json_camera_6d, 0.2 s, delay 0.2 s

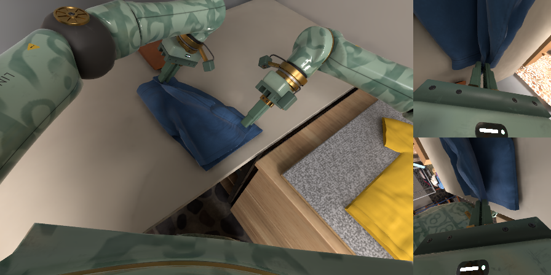R 102 -39 459, -61 70 36, 54 4 84, 2. L -127 -181 554, -61 52 59, -62 15 -77, 7. Base. Head 5 60. Camera 559, 0 -50 -87
{"right": {"position": [0.102, -0.039, 0.459], "rotation": [-0.576, -0.710, 0.404, 0.543, 0.037, 0.839], "gripper": 0.002}, "left": {"position": [-0.127, -0.181, 0.554], "rotation": [0.496, 0.838, -0.229, -0.615, 0.153, -0.773], "gripper": 0.007}, "base": [0.000, 0.000, 0.000], "head": [0.089, 1.049]}

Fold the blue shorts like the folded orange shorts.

{"right": {"position": [0.108, -0.034, 0.479], "rotation": [-0.576, -0.713, 0.400, 0.517, 0.062, 0.854], "gripper": 0.000}, "left": {"position": [-0.124, -0.179, 0.563], "rotation": [0.492, 0.841, -0.223, -0.602, 0.145, -0.785], "gripper": 0.005}, "base": [0.000, 0.000, 0.000], "head": [0.090, 1.049]}
